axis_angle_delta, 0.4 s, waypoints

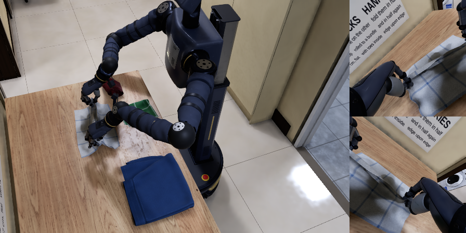R 505 -4 865, -1 5 -100, 100 5 0, 0, tips 11 43 121, 20 50 125, 4 55 125, -12 47 122, -28 88 109. L 511 214 866, -1 -5 -100, -99 12 0, 0, tips 11 -51 118, 21 -42 123, 4 -70 124, -13 -54 122, -28 -88 110. Base. Camera 552 1165 2046, -25 -62 -74, -95 31 6

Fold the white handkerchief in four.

right position: 0.0 -0.1 2.3; thumb: 0.7 2.3 -1.2; index: -0.2 -1.7 -0.9; middle: 0.0 -0.8 -0.4; ring: 0.0 0.1 0.0; little: 0.0 0.0 0.0
left position: 0.0 0.1 2.2; thumb: 0.7 -1.3 -0.7; index: -0.2 1.2 -0.7; middle: 0.0 0.0 0.0; ring: 0.0 0.1 0.0; little: 0.0 -0.1 0.0
base: 0.0 0.0 0.0
